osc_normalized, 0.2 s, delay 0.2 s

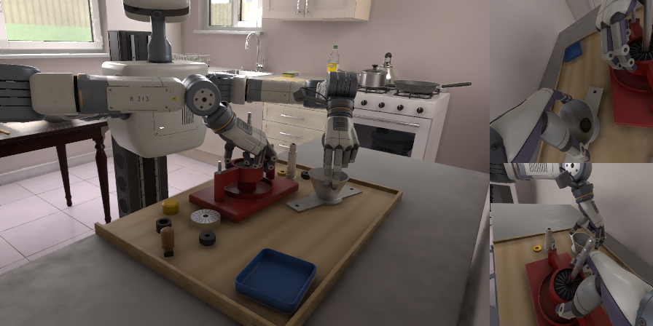R 466 -31 929, -27 26 -93, 69 73 0, 74, tips 15 2 124, 24 91 125, 6 90 126, -10 40 66, -21 40 59. L 601 112 910, -2 1 -100, -61 79 2, 96, tips 15 11 123, 24 -106 124, 6 -106 126, -10 -41 59, -22 -41 53. Base. Camera 1004 -589 1210, -66 67 -34, 70 71 3

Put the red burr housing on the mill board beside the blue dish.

[0.000, 0.000, 0.000, 0.000, 0.000, 0.000, -0.18, 0.001, 0.043, -0.006, 0.001, -0.026, 0.000, 0.000, -0.022, -0.004, 0.000, 0.000, -0.007, 0.000, 0.000, 0.000, -0.069, -0.001, 0.171, -0.079, 0.060, 0.159, -0.54, 0.000, -0.069, -0.002, 0.000, 0.060, 0.003, 0.000, 0.036, 0.000, 0.000, 0.000, 0.000, 0.000, 0.000, 0.000, 0.000, 0.000, 0.000]
